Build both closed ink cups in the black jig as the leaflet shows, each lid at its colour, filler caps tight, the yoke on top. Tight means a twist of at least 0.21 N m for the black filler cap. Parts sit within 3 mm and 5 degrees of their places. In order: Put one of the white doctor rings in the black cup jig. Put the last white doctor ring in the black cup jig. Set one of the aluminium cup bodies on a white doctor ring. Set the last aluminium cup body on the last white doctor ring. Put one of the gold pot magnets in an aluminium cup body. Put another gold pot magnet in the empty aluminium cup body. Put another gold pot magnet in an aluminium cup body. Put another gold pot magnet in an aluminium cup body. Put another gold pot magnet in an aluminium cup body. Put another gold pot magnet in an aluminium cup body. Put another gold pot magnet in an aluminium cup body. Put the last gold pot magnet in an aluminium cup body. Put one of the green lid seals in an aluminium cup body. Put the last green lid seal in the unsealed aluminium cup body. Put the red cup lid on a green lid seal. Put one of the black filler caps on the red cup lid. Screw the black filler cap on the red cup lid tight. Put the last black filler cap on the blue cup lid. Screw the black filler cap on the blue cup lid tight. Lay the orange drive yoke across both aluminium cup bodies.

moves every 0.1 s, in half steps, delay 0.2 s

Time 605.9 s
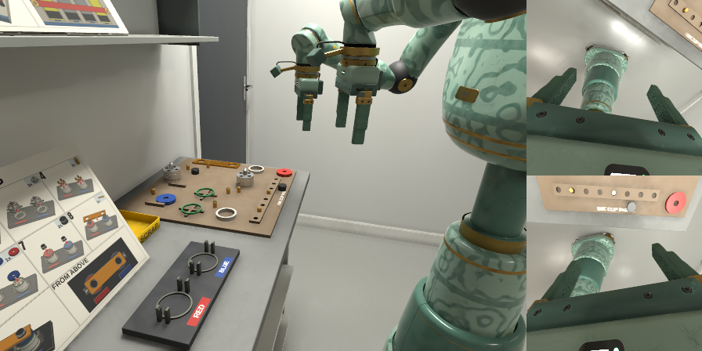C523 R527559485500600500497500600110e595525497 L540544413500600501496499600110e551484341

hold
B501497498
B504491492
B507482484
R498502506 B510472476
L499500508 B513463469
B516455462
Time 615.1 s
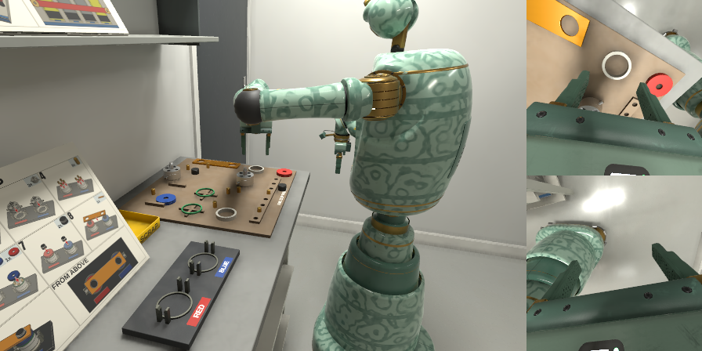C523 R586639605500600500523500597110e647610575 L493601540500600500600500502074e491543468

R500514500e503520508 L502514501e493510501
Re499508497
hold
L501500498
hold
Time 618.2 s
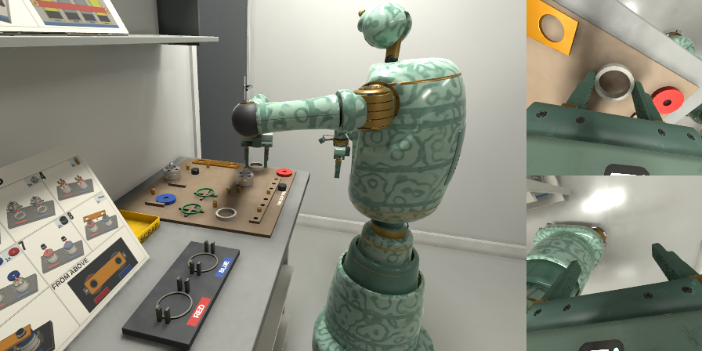C523 R586643605501600500523500597110e647616578 L494611541500600500600500502057e489552469

L487436418500504500500
L484454400499506497500
L480468392
L479480389498504499500
L480488387498504499500
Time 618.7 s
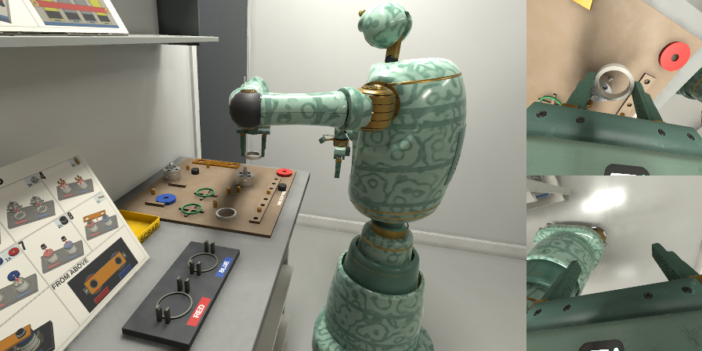C523 R586643605500600500523500597110e647616577 L491597525499600501600501498057e489541452

L480494387498506499500
L480496387
L480498387500504500500
L480500387500504500500
L480498387498506499500
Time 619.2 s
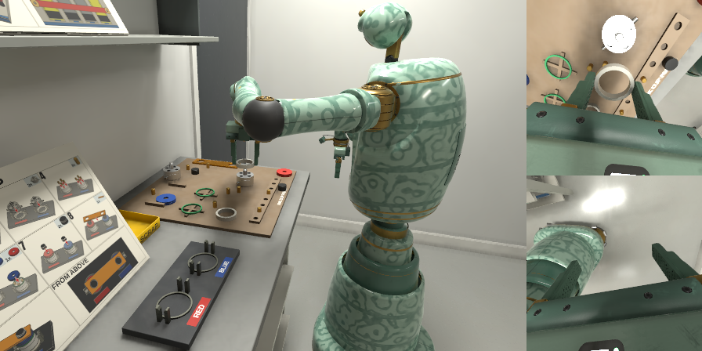C523 R586643605500600500523500597110e647616577 L485593494500600500600500494057e498541425

L478498387498506499500
L478498387
L478498387500504500500
L480498387
L479498389498504499500
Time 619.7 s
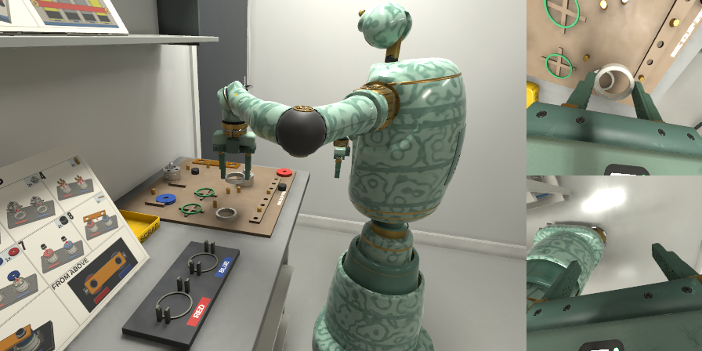C523 R586643605500600500523500597110e647616577 L479593465500600500600500490057e516541404

L479498389497504501500
L479498389499504502500
L480498387500504500500e548504474
L479498389500504500500
L479498391499504502500
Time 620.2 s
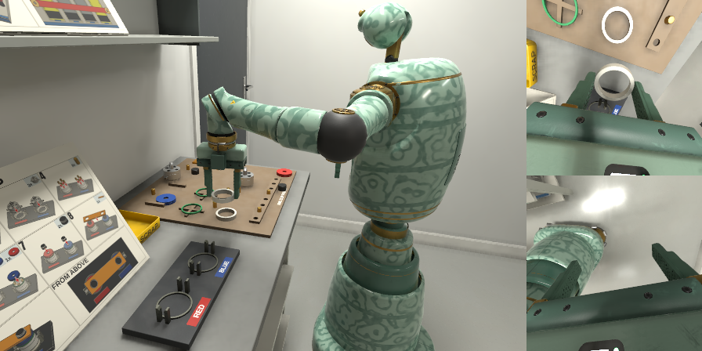C523 R586643605500600500523500597110e647616577 L473593436500600500599500486057e531540394

L479498389497504501500
R502500501 L480496387497504501500
L477496389497504501500
L477498389499504502500
L477498389499506502500e488508503
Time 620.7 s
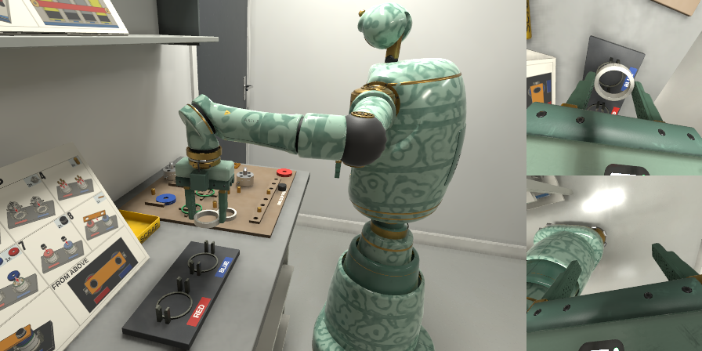C523 R586643605500600500523500597110e647616578 L468592406500600500598500482057e539540390

L477502389e477512508
L478508393497504501500e469508513
L481524405497504501500e463500517
R500500500 L483536426497504501500
L490540457
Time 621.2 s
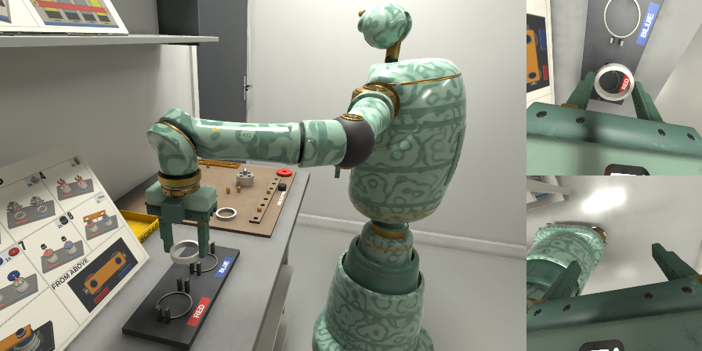C523 R586643605500600500523500597110e647616578 L462594378500600501598500478057e535542392

L494536482
L499526497
L499514502
hold
hold
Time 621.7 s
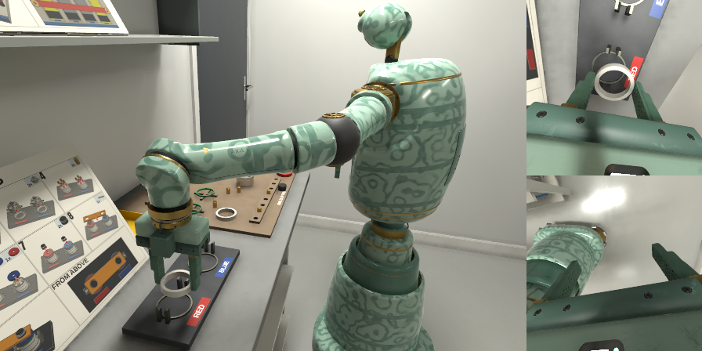C523 R586643605501600500523500597110e647616578 L461603370500600500597500477057e529542395

hold
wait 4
L493508501
L486520503
L486530503
L494532500
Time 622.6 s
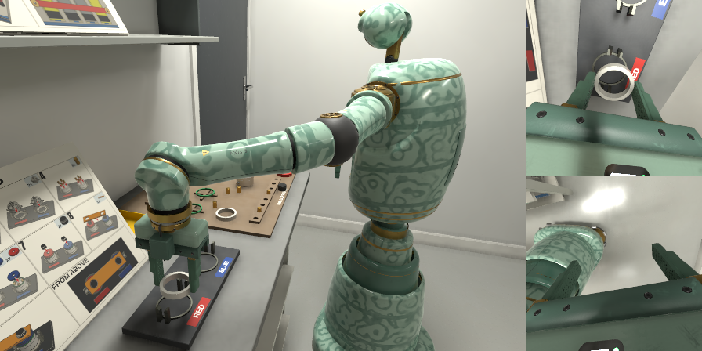C523 R586643605500600500523500597110e647616578 L460604370500600500597500477057e528542395

L500528500
L501520498
L500512500
hold
hold
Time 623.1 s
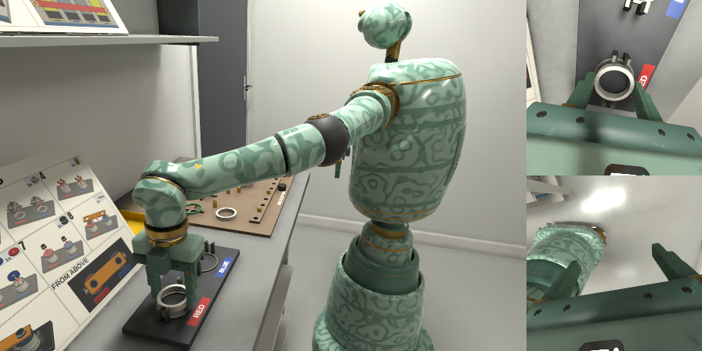C523 R586643605500600500523500597110e647616578 L458612370500600500597500477057e525543397

hold
L502500501
L501502503
L501504503
L502508501
L500510500
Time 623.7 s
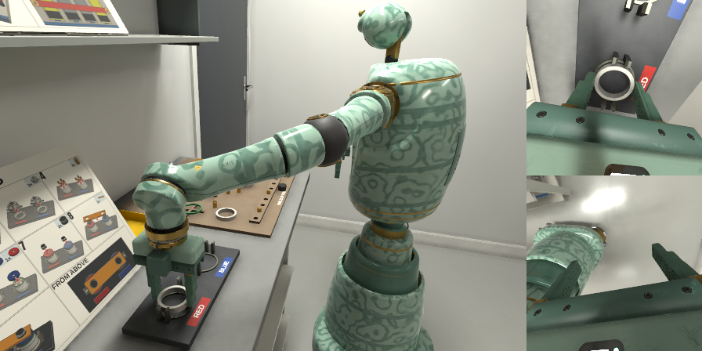C523 R586643605501600500523500597110e647616578 L458613371500600500597500477057e525543397

L500510500
L500506500
L500506500
hold
hold
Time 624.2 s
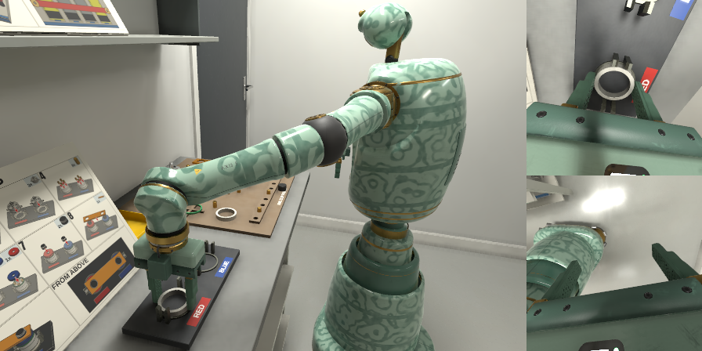C523 R586643605500600500523500597110e647616578 L458614371500600500597500477057e524544398

L501502498
L500500496
L502500494
hold
L504498502
hold
L499498502
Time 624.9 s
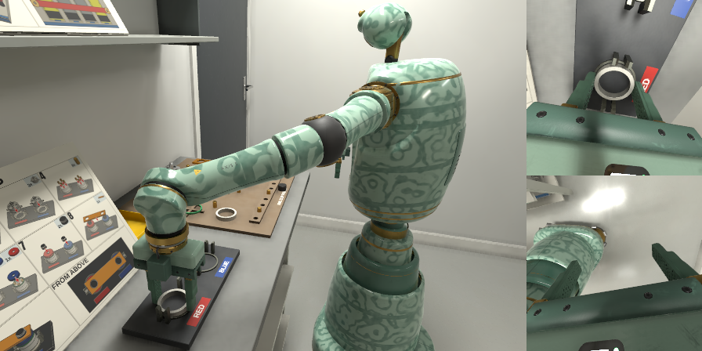C523 R586644605501600500523500597110e647616578 L458614371500600500597500477057e524544398

hold
L497500501
L499500497
hold
L502498496
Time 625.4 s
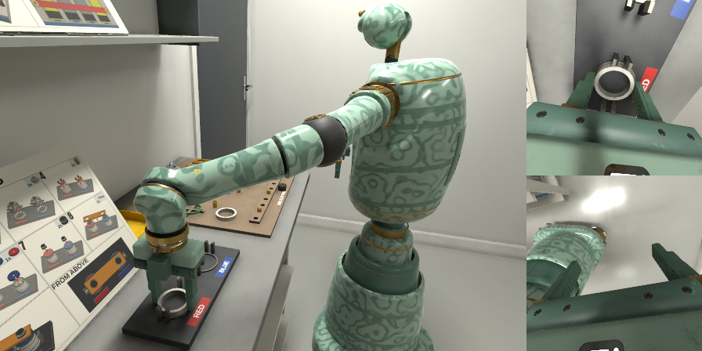C523 R586643605501600500523500597110e647616578 L458614371500600500597500477057e524544398

L503498499
hold
L500502500
L500502500
L500502500
